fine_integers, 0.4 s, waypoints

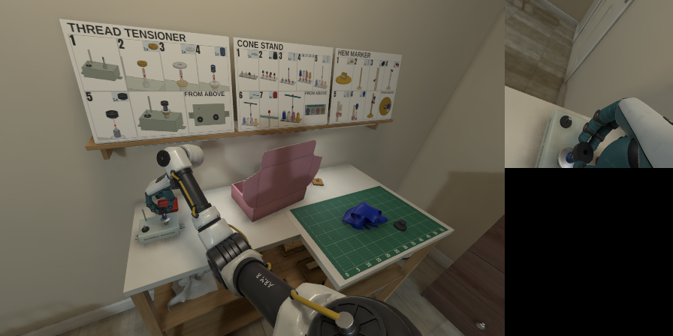R 627 -249 118, 0 0 -100, 68 74 0, 19, tips 15 29 124, 23 64 125, 6 62 126, -10 42 56, -22 42 51. Base. Head -48 28. Camera 99 -72 599, 54 -66 -52, -74 -66 7
62714,-24855,11811,-11380,-29242,-16,1913,1546,2869,12412,2334,6365,12501,642,6198,12562,-996,4242,5594,-2171,4161,5058,0,0,0,-8444,4870

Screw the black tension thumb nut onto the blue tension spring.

62733,-24822,11417,-11388,-29243,-18,465,1566,4253,12017,2237,5790,12328,613,5414,12240,-1010,4268,5589,-2091,4080,5110,7,-13,3,-8416,4865
